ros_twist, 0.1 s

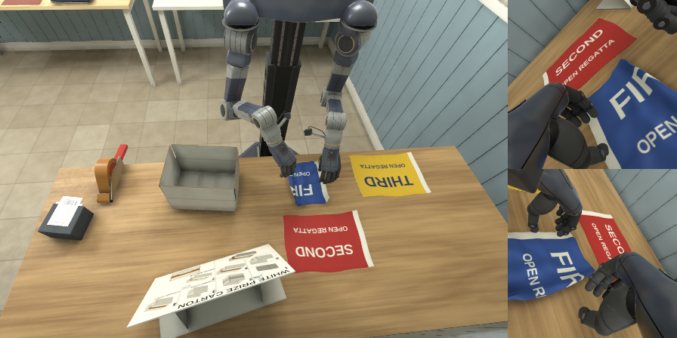R 441 -49 921, 0 0 -100, 74 67 0, 23, tips 15 27 124, 21 66 125, 4 66 125, -13 66 121, -28 68 109. L 444 118 862, 0 0 -100, -100 10 0, 39, tips 15 -20 124, 21 -74 125, 4 -74 125, -12 -74 121, -28 -76 109. Base. Camera 973 -227 1745, -54 6 -84, 5 100 3

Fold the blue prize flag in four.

right_twist: {linear: {x: 0.000, y: 0.000, z: 0.000}, angular: {x: 0.00, y: 0.00, z: 0.00}}
right_gripper: {position: 0.024}
right_thumb: {thumb_x: 0.000, thumb_y: 0.000, thumb_z: 0.000}
right_index: {index_x: 0.000, index_y: 0.000, index_z: 0.000}
right_middle: {middle_x: 0.000, middle_y: 0.000, middle_z: 0.000}
right_ring: {ring_x: 0.000, ring_y: 0.000, ring_z: 0.000}
right_little: {little_x: 0.000, little_y: 0.000, little_z: 0.000}
left_twist: {linear: {x: -0.008, y: -0.021, z: -0.077}, angular: {x: 0.00, y: 0.00, z: 0.00}}
left_gripper: {position: 0.040}
left_thumb: {thumb_x: 0.000, thumb_y: 0.000, thumb_z: 0.000}
left_index: {index_x: 0.000, index_y: 0.000, index_z: 0.000}
left_middle: {middle_x: 0.000, middle_y: 0.000, middle_z: 0.000}
left_ring: {ring_x: 0.000, ring_y: 0.000, ring_z: 0.000}
left_little: {little_x: 0.000, little_y: 0.000, little_z: 0.000}
cmd_vel: {linear: {x: 0.000, y: 0.000}, angular: {z: 0.00}}
